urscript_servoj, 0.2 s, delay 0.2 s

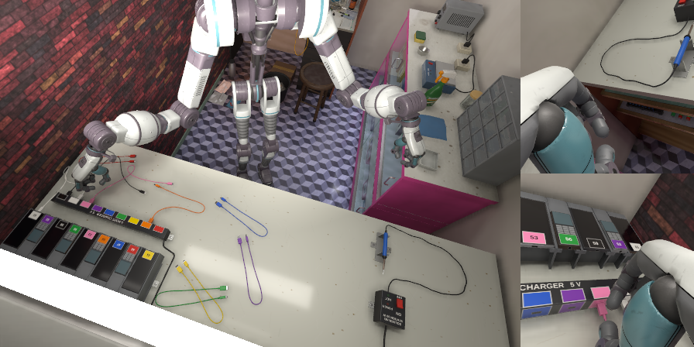R joints 16 21 48 102 -1 -85 21, 442 -793 105, 10 -1 -99, 37 -93 4, 7, tips 24 39 133, 27 78 136, 9 55 93. L joints 24 31 10 113 21 -97 18, 621 482 201, 0 1 -100, -94 -34 0, 2, tips 24 -42 133, 27 -75 135, 9 -54 93. Torso joints 568. Base. Camera 1068 -282 1102, -48 15 -86, 22 97 5
servoj([0.2740, 0.3705, 0.8401, 1.7888, -0.0165, -1.4875, 0.3621]) # right
rq_move(240) # right
set_thumb([0.024, 0.039, 0.133]) # right
set_index([0.027, 0.078, 0.136]) # right
set_middle([0.009, 0.055, 0.093]) # right
servoj([0.4150, 0.5477, 0.1827, 1.9711, 0.3587, -1.6919, 0.3135]) # left
rq_move(250) # left
set_thumb([0.024, -0.042, 0.133]) # left
set_index([0.027, -0.075, 0.135]) # left
set_middle([0.009, -0.054, 0.093]) # left
set_torso([0.568])
set_base([0.000, 0.000, 0.0000])

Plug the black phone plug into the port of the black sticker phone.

servoj([0.1241, 0.3059, 0.8310, 1.8911, 0.2731, -1.4565, 0.0990]) # right
rq_move(241) # right
servoj([0.4164, 0.5480, 0.1817, 1.9712, 0.3576, -1.6921, 0.3137]) # left
set_index([0.026, -0.075, 0.135]) # left
